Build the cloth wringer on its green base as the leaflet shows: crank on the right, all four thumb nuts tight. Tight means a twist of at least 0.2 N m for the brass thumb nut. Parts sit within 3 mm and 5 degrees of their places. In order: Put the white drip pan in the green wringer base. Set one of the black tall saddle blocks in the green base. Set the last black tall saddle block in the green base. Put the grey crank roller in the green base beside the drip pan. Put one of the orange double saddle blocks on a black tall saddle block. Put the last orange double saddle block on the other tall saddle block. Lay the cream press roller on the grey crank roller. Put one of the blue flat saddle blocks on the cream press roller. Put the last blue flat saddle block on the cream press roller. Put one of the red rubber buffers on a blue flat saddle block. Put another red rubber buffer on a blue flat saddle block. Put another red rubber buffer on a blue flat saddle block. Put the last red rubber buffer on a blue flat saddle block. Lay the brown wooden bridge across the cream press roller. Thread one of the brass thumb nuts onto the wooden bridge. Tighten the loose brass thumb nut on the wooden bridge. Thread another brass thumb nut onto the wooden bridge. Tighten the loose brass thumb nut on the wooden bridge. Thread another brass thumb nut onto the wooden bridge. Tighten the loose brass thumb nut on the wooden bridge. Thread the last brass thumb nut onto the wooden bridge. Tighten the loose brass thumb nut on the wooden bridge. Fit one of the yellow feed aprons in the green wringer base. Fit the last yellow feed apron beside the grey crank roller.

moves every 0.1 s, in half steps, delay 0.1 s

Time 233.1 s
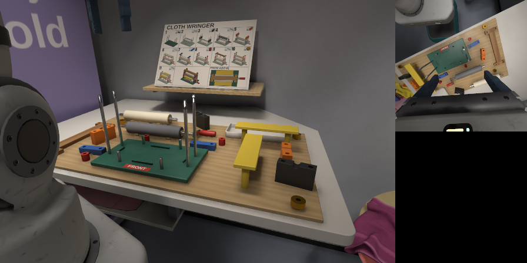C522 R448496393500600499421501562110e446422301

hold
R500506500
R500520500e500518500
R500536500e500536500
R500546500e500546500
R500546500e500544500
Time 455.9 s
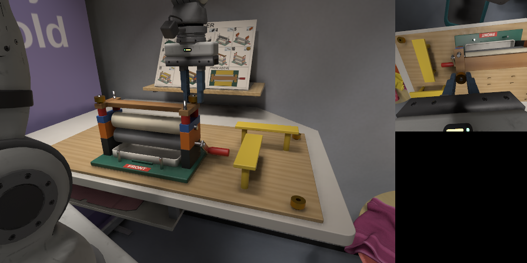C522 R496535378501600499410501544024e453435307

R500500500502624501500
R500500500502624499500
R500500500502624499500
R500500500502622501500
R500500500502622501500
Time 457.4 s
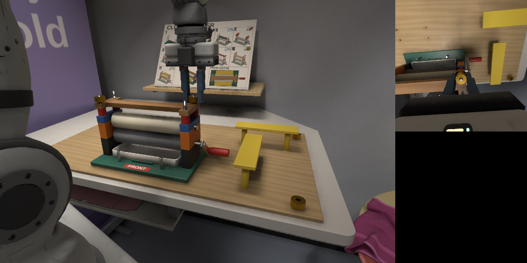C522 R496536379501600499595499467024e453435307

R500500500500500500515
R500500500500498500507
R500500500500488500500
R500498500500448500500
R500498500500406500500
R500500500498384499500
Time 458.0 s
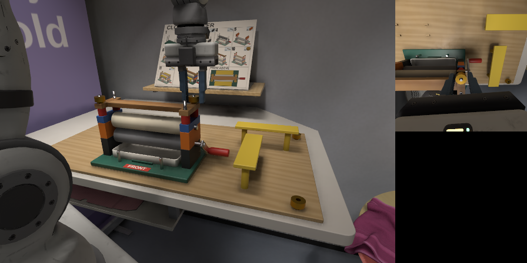C522 R496536379501600499598499482031e453435307

R500500500498378499500
R500500500498376499500
R500500500500378500500
R500500500498378501500
R500500500498378499500
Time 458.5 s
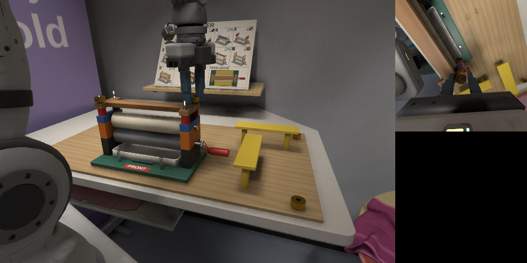C522 R496536379501600499561500579031e453435307

R500500500498378499500
R501498498498378499500
R500498500498378501500
R500500500498378501500
R500500500498378499500
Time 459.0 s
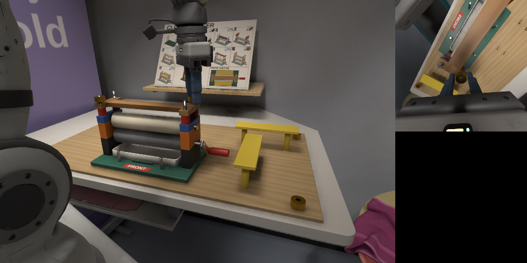C522 R496535379501600499457501590031e453435307

R500500500500378500500
R500500500500376500500
R500500500498378499500
R500500500498378499500
R500500500498378499500
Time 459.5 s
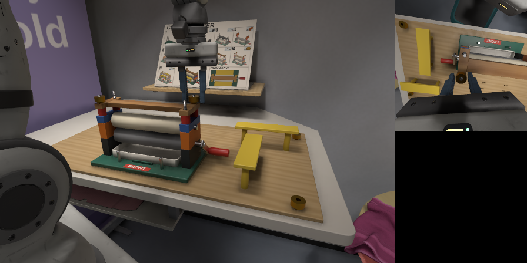C522 R496536379501600499400501501031e453435307

R501500498498378499500
R500500500498378499500
R500500500498378499500
R500500500498378499500
R500498500498376499500
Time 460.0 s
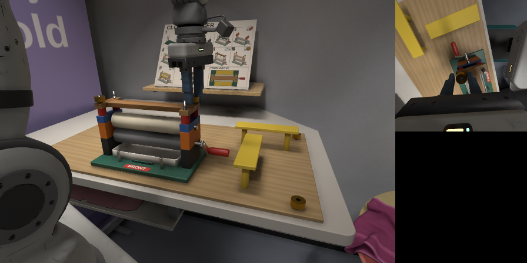C522 R496536379501600499454500411031e453435307

R500498500500384500485
R500500500500424500500
R501500498500474500500
R500500500500538500500
R500500500500592500500
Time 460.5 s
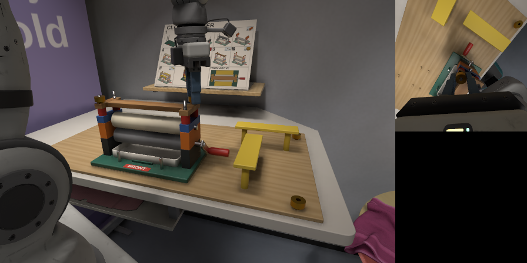C522 R496536379501600499530499405025e453435307

R500500500502618501500
R500500500502622501500
R500500500502622501500
R500500500502622501500
R500500500502622501500
